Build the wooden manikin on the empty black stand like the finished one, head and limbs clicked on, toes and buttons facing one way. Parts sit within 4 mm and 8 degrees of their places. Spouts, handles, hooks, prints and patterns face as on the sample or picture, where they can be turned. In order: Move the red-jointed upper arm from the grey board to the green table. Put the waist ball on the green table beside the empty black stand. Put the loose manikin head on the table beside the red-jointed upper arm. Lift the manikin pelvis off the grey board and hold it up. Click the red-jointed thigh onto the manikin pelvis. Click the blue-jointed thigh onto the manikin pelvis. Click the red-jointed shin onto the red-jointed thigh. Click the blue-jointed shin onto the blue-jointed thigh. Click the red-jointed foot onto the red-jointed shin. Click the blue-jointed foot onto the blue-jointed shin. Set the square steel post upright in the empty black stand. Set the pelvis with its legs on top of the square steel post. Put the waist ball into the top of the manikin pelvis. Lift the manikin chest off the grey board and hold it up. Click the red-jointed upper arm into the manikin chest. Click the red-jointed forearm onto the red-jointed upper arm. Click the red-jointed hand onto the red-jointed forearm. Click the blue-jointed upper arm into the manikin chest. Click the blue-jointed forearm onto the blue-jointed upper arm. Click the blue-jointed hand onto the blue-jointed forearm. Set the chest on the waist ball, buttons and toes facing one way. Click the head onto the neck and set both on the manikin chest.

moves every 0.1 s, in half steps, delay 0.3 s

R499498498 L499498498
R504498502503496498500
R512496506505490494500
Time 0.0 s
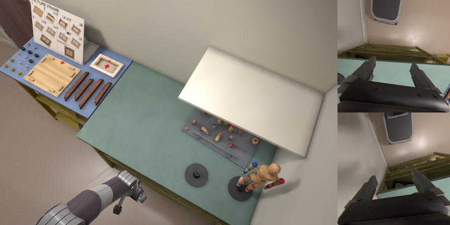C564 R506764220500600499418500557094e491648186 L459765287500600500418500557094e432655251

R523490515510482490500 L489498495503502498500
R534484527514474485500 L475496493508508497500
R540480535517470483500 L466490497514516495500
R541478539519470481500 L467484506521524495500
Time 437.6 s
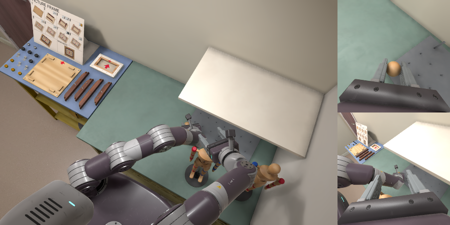C564 R533712334470557576593500537068e500650252 L521805385485574565598503520036e488710328

hold
hold
hold
L497504502
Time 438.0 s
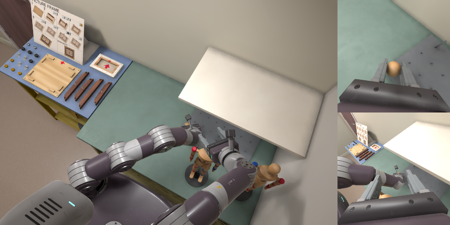C564 R533712334470557576593500537068e500650252 L521806385485574566598503520036e488711328

L497508502
L497510502
L497510502
hold
hold
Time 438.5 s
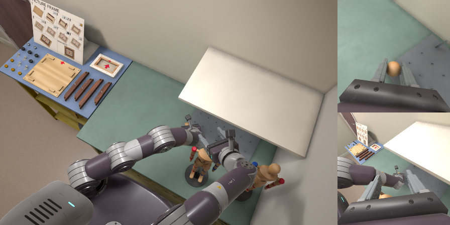C564 R533712334470557576593500537068e500650252 L521807385485574566598503520036e488713328

hold
L497492499
L497476499
L497460499
L496454498
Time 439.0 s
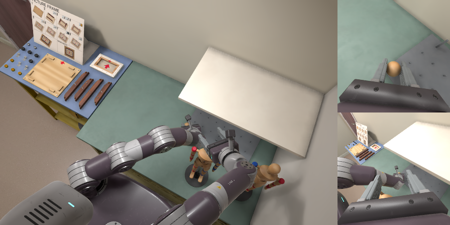C564 R533712334470557576593500537068e500650252 L521808385485574566598503520036e488713328

L498460497502500499500
L499470498
L498484501
L498492501
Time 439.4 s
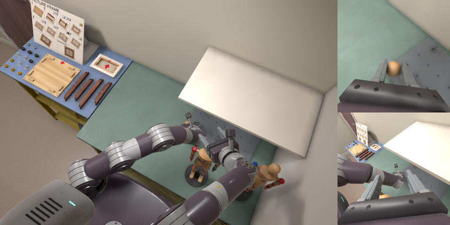C564 R533712334470557576593500537068e500650252 L520800385485574566598502519036e487706327

hold
hold
R512488493 L498476497
R533476486502500499500 L495454496
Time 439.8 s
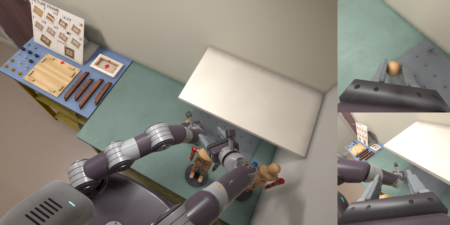C564 R533712334470557576593500537068e500650252 L521798385485574566598503519036e487704327

R557462474e526488513 L478440485498502501500e494476497
R572456465e519492510 L455436473498504504500e470422485
R573458458e536496511 L432436458495506503500e482444492
R560462456 L417440448495508503500
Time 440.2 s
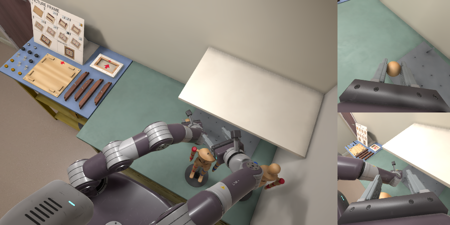C564 R540708331470557577593499537068e503649253 L519790384485574566598503519036e484698326

R540474465498500501500 L414442446494510501500
R524484477 L415438448491512501500
R509492488 L422434448491514501500
L432430449494518497500
